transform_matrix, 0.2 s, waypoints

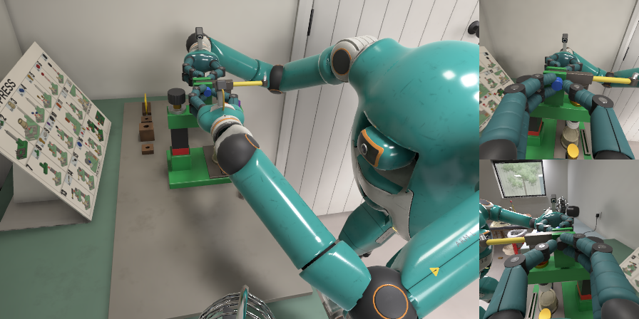R 446 -301 253, 23 97 2, 97 -23 0, 5, tips 0 -11 144, 12 10 145, -12 13 145. L 459 -225 252, -11 -99 -1, -99 11 0, 7, tips 0 12 145, 12 -12 146, -12 -11 146. Base. Camera 674 430 599, -33 -72 -61, -92 38 5
right matrix: -0.003 0.973 0.232 0.446 -0.015 -0.232 0.973 -0.301 1.000 -0.001 0.015 0.253; gripper: 0.005; thumb: 0.000 -0.011 0.144; index: 0.012 0.010 0.145; middle: -0.012 0.013 0.145
left matrix: -0.002 -0.994 -0.110 0.459 -0.013 0.110 -0.994 -0.225 1.000 -0.001 -0.014 0.252; gripper: 0.007; thumb: 0.000 0.012 0.145; index: 0.012 -0.012 0.146; middle: -0.012 -0.011 0.146
base: 0.000 0.000 0.000

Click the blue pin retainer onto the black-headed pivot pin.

right matrix: 0.001 0.972 0.233 0.447 -0.013 -0.233 0.972 -0.301 1.000 -0.004 0.012 0.250; gripper: 0.000; thumb: 0.000 0.008 0.134; index: 0.012 -0.004 0.139; middle: -0.012 -0.009 0.134
left matrix: -0.002 -0.994 -0.110 0.460 -0.014 0.110 -0.994 -0.228 1.000 0.000 -0.014 0.251; gripper: 0.000; thumb: 0.000 0.003 0.141; index: 0.012 -0.003 0.142; middle: -0.012 -0.004 0.143
